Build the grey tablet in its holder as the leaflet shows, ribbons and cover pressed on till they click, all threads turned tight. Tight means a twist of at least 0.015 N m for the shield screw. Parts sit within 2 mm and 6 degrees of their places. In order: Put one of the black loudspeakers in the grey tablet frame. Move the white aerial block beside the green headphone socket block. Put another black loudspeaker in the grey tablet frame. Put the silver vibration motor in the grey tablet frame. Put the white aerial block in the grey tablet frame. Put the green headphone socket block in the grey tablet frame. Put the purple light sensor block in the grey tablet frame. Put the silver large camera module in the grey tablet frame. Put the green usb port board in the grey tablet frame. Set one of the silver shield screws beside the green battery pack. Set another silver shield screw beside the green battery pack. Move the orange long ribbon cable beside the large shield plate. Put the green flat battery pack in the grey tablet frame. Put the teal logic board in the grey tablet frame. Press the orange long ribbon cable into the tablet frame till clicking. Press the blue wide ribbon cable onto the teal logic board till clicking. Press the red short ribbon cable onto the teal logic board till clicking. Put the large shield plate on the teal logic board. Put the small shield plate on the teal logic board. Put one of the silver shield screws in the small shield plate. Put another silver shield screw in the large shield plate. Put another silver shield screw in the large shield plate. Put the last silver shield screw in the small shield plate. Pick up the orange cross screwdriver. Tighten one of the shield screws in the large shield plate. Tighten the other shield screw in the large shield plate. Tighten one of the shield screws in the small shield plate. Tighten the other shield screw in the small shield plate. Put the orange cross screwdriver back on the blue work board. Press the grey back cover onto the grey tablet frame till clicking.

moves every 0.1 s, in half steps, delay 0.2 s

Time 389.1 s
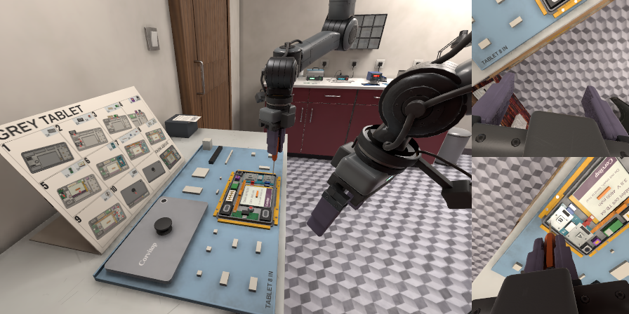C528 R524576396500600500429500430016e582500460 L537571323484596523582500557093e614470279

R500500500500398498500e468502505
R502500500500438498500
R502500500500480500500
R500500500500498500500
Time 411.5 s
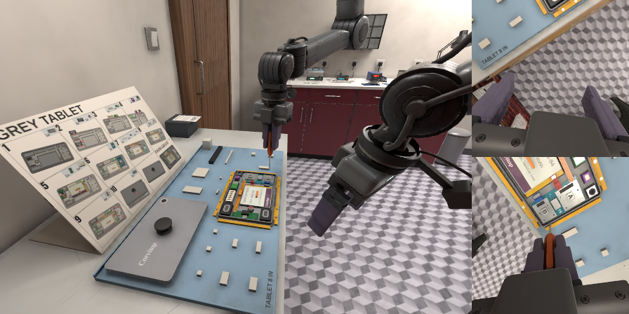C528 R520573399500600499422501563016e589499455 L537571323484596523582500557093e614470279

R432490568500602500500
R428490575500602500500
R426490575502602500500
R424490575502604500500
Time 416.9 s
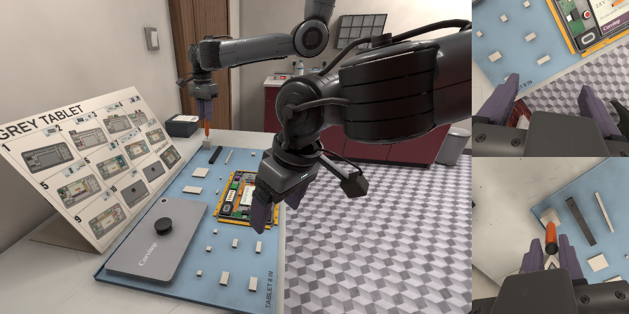C528 R468567452499600500583501444024e549504435 L510576329490598516578498562082e593493292

Re514502505 L482502504e483508508
Re524504494 L504502498500500500496e500500498
hold
Re517502492 L498498500500500500496
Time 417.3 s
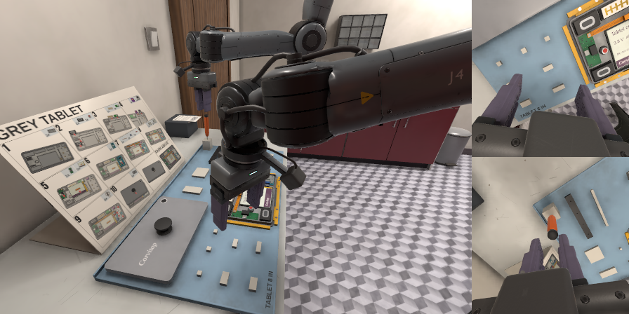C528 R467561452500600500583500444024e552504441 L496578333492599512576498565074e580500299

hold
Re517502490 L502500500500500500496
hold
Re511502491 L500500500500500500496
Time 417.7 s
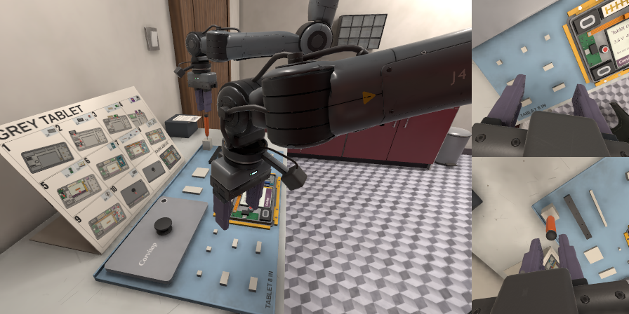C528 R468561452500600500582500443024e555504439 L496578333493599512576498565066e580500299

hold
R502500500 L500500500500500500496
Re501498490
L500500500500500500496
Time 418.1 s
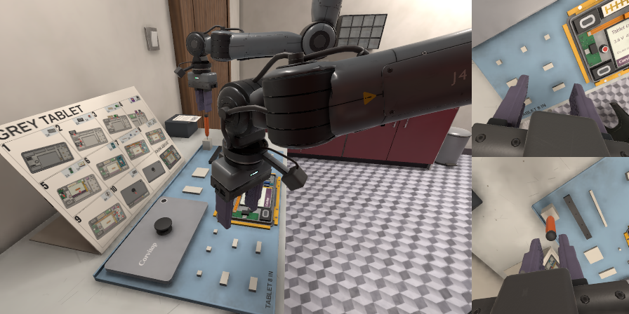C528 R468561452500600500582500443024e557505438 L496578333493599512576498565058e580500299

Re493500493
hold
Re488500495
R500500500500500500540 L500500500
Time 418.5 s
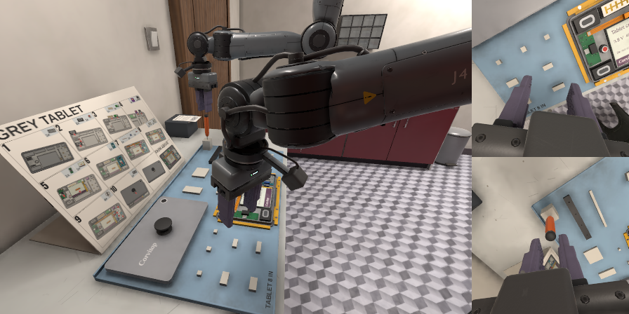C528 R468561452500600500582500443024e557505436 L496578332493599512576498565050e580500299

R518500496500494500540e503500490 L466506507498496498500
R541502488498486500540 L423514517494494497500
R569502482498476502540 L396518523493492495500
R598504475498468502540 L394518524493492493500
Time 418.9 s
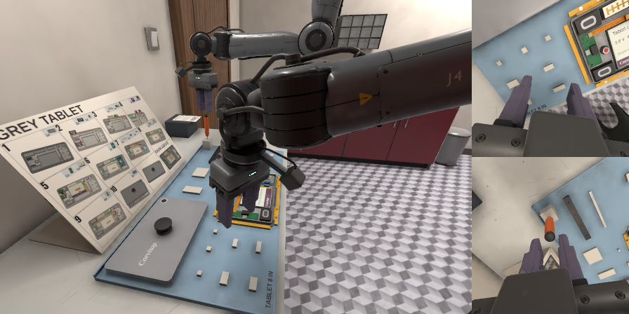C528 R470561452500600500583500445025e556505435 L494579333493599512575498566050e577501300

R612508472498458502540 L398518525491492493500
R606508472498450504500 L396516523491492493500
R596508475497438506500 L409512520493494495500
R588508476497424506500e564480470 L435510514494494497500
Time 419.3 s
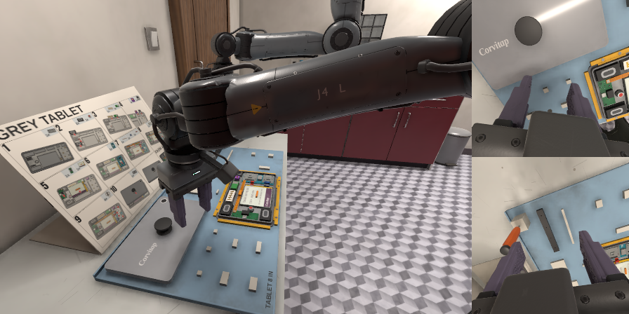C528 R489562447498600499594502466083e574504427 L471583338498600506571498570050e552505306

R584510474499416508500e562482496 L464506507
R578512477499412510500e576480541
R578512479501414510500e593470600
R578512477501416510500 L502502500
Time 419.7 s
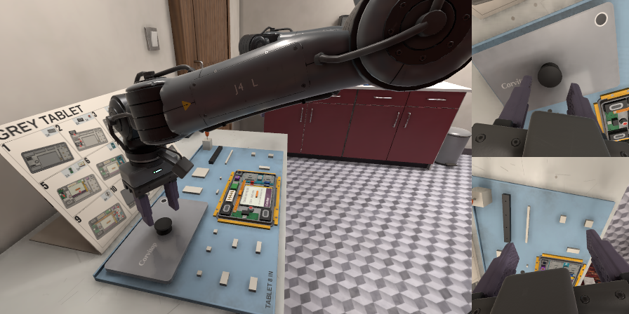C528 R509563441493600495597508521094e591500423 L455585341501600501568499573050e534503311

R578512475501414512500
R580512473501414514500
R582512475503414516500
R582512477504414518500
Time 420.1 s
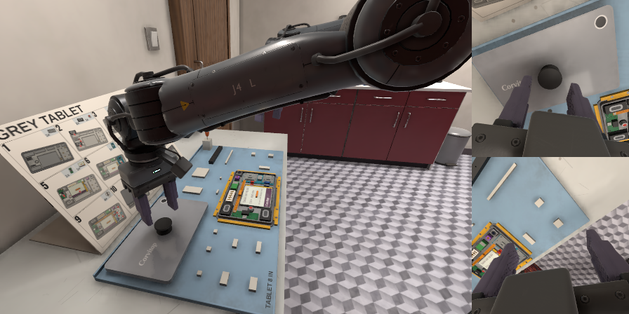C528 R526566436490599491563514577094e612489452 L455585342501600501568499573050e534503311

R580510477506414518500e501418606
R580510477508414519500e488434587
R559510483508414519500
R525510490510414521500
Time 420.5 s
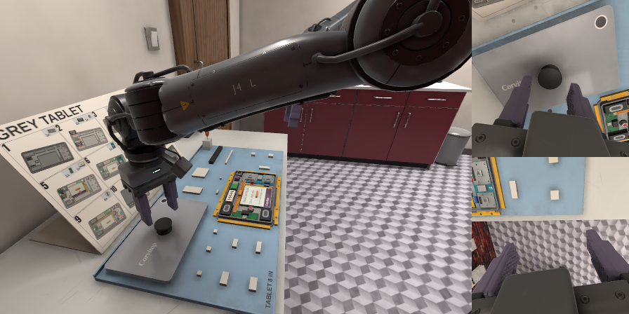C528 R544568430486598486501515599094e618470480 L455585342501600501568499573050e534503311

R486508497508424519500
R462508503507442513500
R463504507505466508500
hold
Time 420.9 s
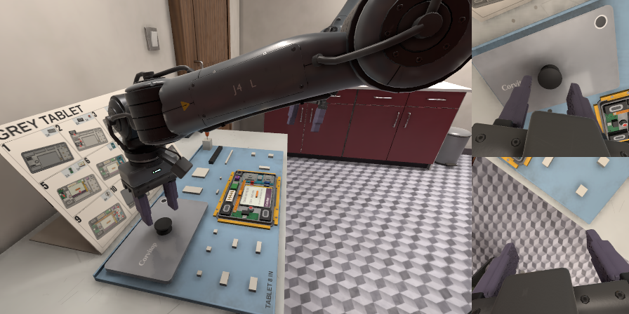C528 R551570427481596481441504581094e611464491 L455585342500600501568499573050e534503311

R498500500500498500500
hold
hold
hold
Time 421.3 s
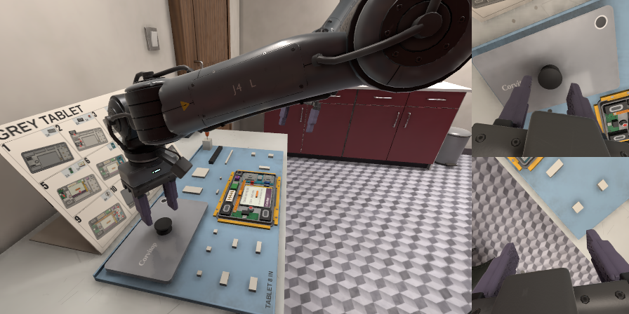C528 R546571428481596480429500570094e607466493 L455585342500600501568499573050e534503311

hold
L498500502
hold
hold
hold
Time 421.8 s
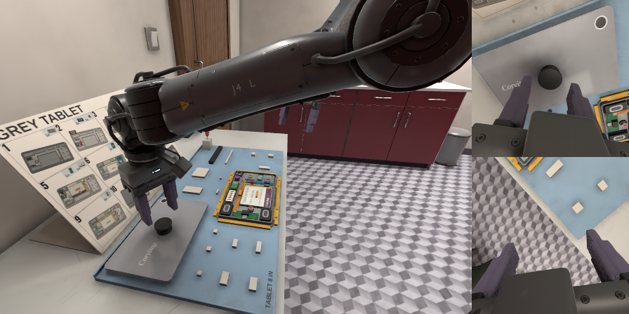C528 R546571428481596480429500571094e607466493 L455585342500600501568499573050e534503311

L502514498
L502530498
L500540500498500502500
L500542500
L500532498
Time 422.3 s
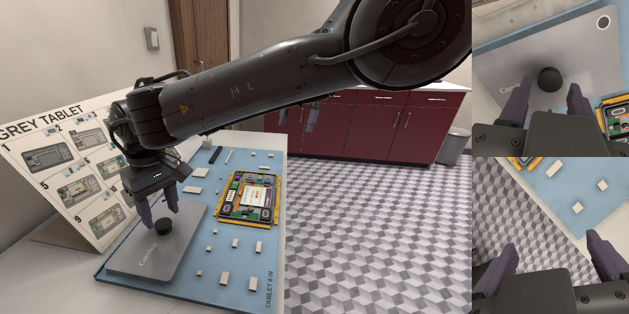C528 R546571428481596480429500571094e607466493 L455588342501600501568499573050e533503310

L500520498
hold
hold
L500500500500500500492
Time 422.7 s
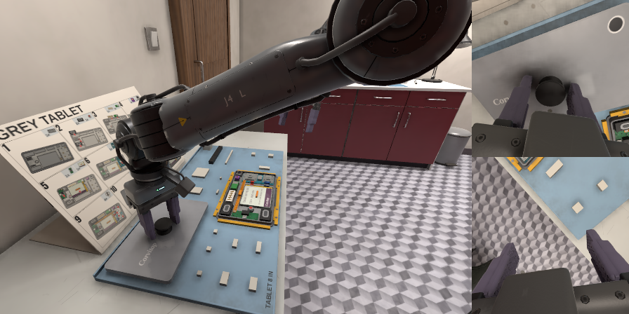C528 R546571428481596480429500571094e607466493 L455595342500600500568500573050e530502310

hold
hold
hold
L500500502500500500492
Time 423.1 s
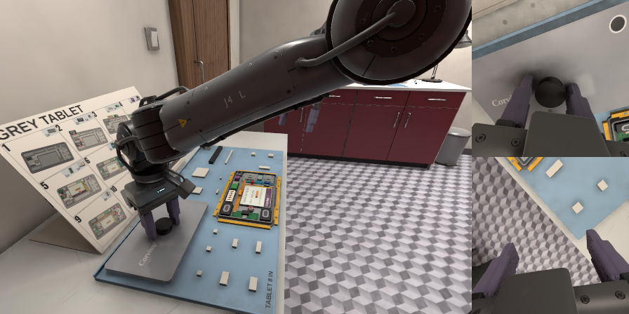C528 R546571428481596480429500571094e607466493 L455596341500600500568500573042e529502310

hold
L500500500500500500492
hold
L500500500500500500492
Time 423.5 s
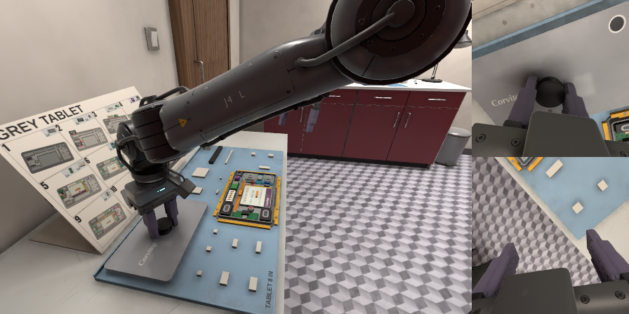C528 R546571428481596480429500571094e607466493 L455596342500600500568500573037e529502310

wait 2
L500484500
L502470502
L513472509
L530478519
L560486541
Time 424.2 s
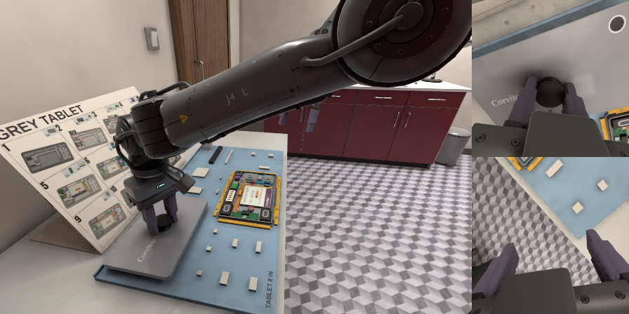C528 R546571428481596480429500571094e607466493 L455593342500600500568500573036e531502310

L586492559
R502500502 L598498568
L600500567
L600500567
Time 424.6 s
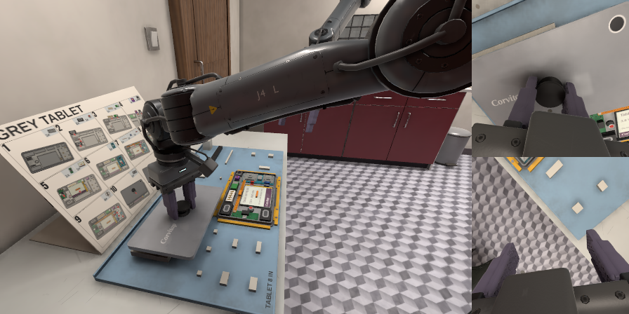C528 R546571428481596480429500571094e607466493 L467589350499600500568500573036e542504309

L598502568
L594508564
L588514558
L566518546
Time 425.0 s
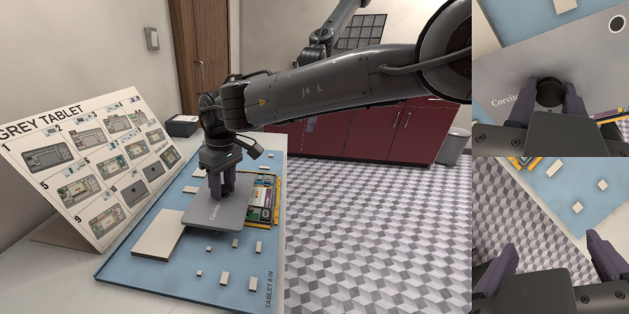C528 R546571428481596480429500571094e607466493 L490589365499600500568500573036e553505307

L545520530
L519512514
L506504503
hold
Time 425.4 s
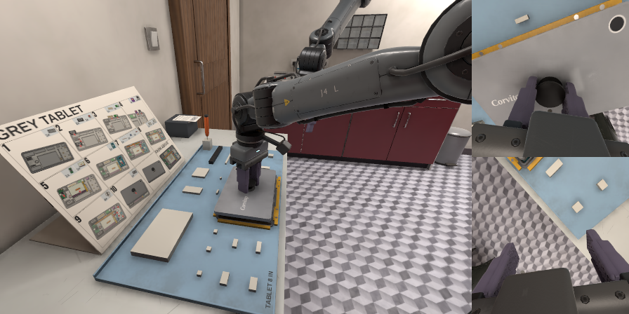C528 R546571428481596481429500571094e607466493 L505593375499600500568500573036e555505307

hold
L498506500
L498512500
L498512502
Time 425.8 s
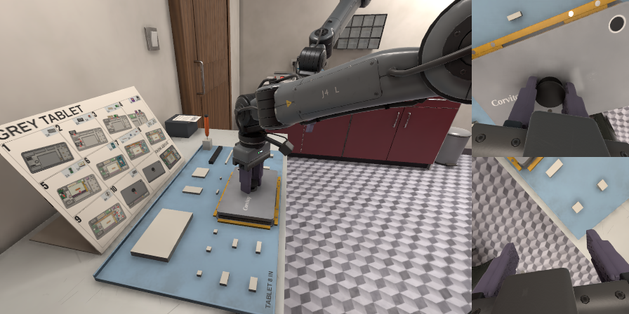C528 R546571428481596480429500571094e607466493 L506594376500600500568500573036e555505307

L500510500
L500506500
hold
hold
L500510500
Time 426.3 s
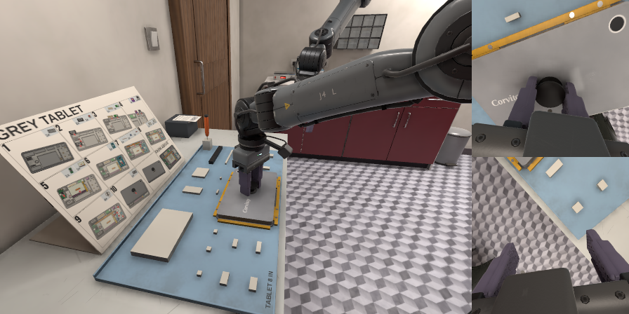C528 R546571428481596480429500571094e607466493 L506595376500600500568500573036e554505308

L500514500
L500518500
L500522500
hold
L500522498
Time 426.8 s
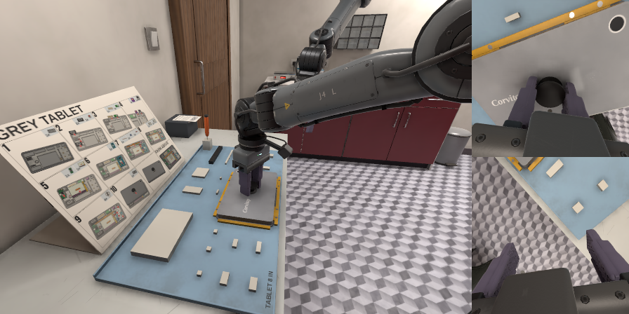C528 R546571428481596480429500571094e607466493 L506595376500600500568500573036e554505308

L500522500
hold
L500520500
L500514500
L500508500
L500502500
L500496500
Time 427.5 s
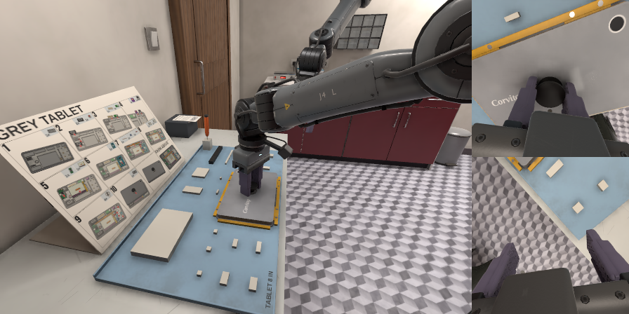C528 R546571428481596480429500571094e607466493 L506596376500600500568500573036e554505308

R500500500 L500494500
hold
hold
L498498502
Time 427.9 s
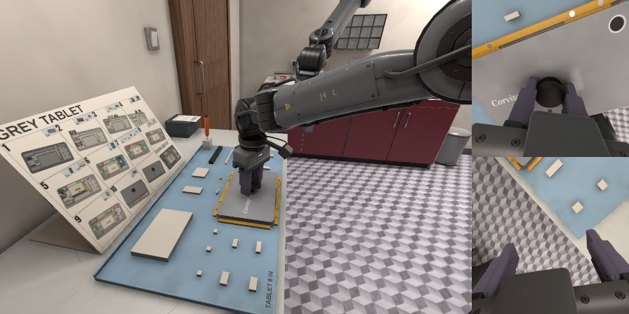C528 R546571428481596480429500571094e607466493 L506596376500600500568500573036e554505308

L498500502500500500516
L498500500
hold
hold
L502498500
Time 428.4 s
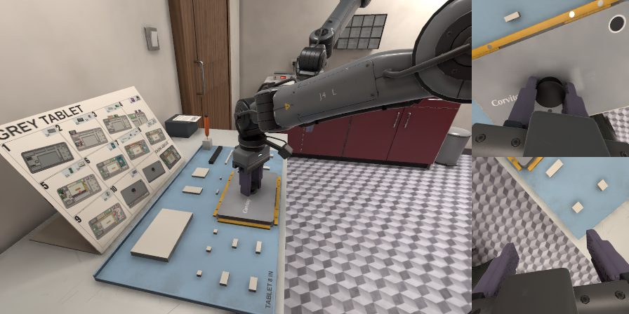C528 R546571428481596480429500571094e607466493 L506596376500600500568500573042e554505308

L502486500
L502472498
L503470494500502500500
L509474485502502502540
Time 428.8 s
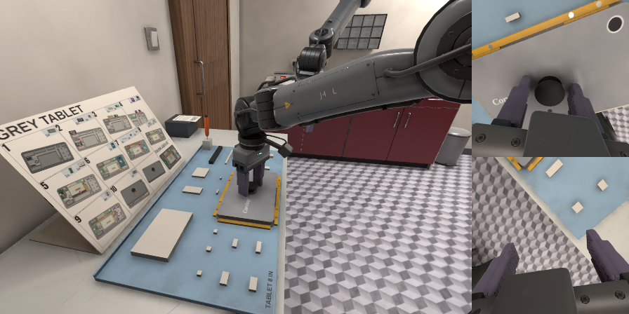C528 R546571428481596480429500571094e607466493 L506594376500600500568500573052e555505308

L523476462504504504540
L537474438507508505540
L547474421509510507540
L551474415511510507536
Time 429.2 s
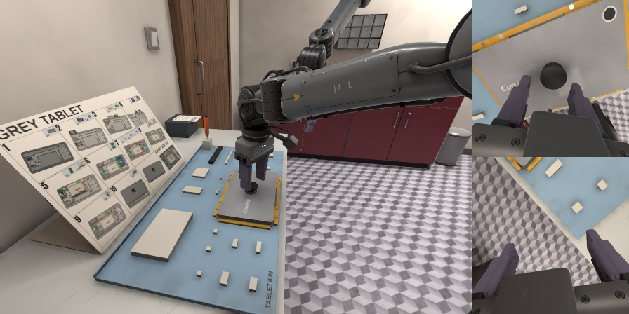C528 R546571429481596481429500571094e607466493 L508588372498600502569500572052e559504301

L552472413511510507500
L553472415511510509500
L553472415511510509500
L552472413509510509500e525420395
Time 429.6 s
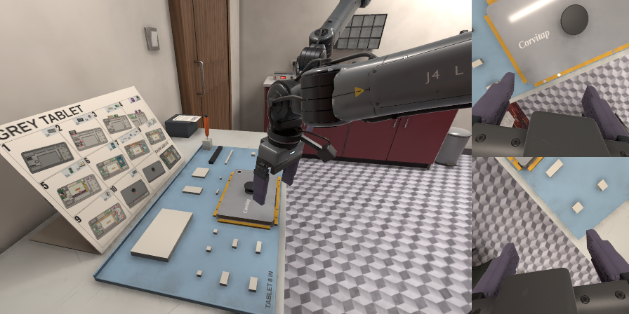C528 R546571428481596480429500571094e607466493 L519581354493599510575499566094e573496280

L553472415509510509500
L549472417509508509500
L538476436507506507500
L526482457504506504500
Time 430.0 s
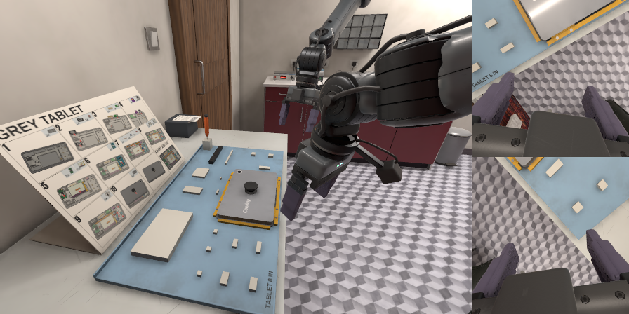C528 R546571428481596480429500571094e607466493 L531575335487598518580499560094e580479257

L512490479504504502500
hold
hold
hold
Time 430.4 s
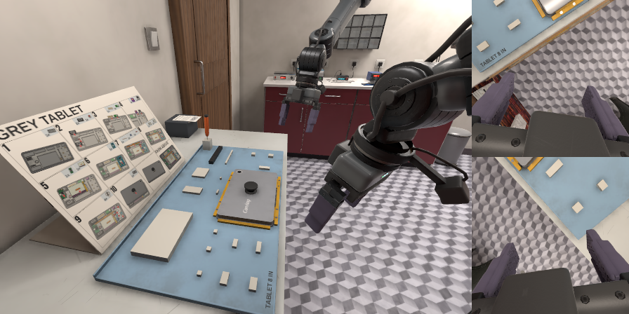C528 R546571428481596480429500571094e607466493 L537571325484596523582500557094e579466246

hold
hold
hold
hold
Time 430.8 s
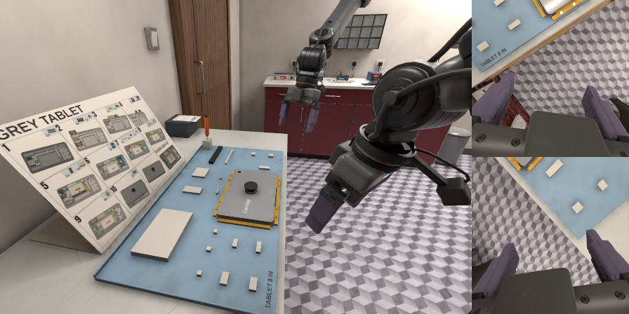C528 R546571428481596480429500571094e607466493 L537571325484596523582500557094e579466246

hold
hold
hold
hold
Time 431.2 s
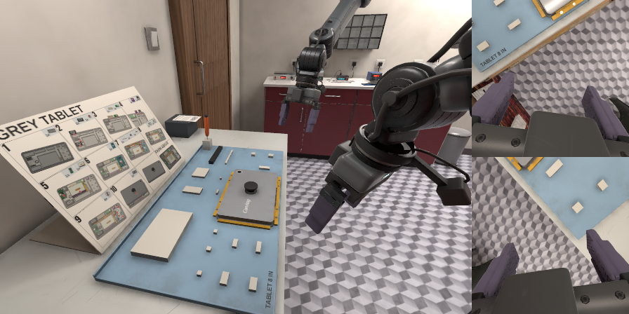C528 R546571428481596480429500571094e607466493 L537571325484596523582500557094e579466246

hold
hold
hold
hold
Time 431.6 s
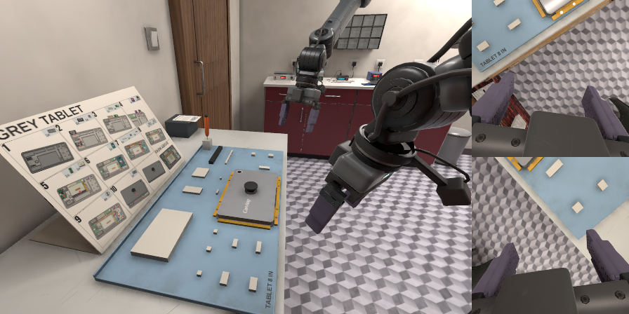C528 R546571428481596480429500571094e607466493 L537571325484596523582500557094e579466246

done
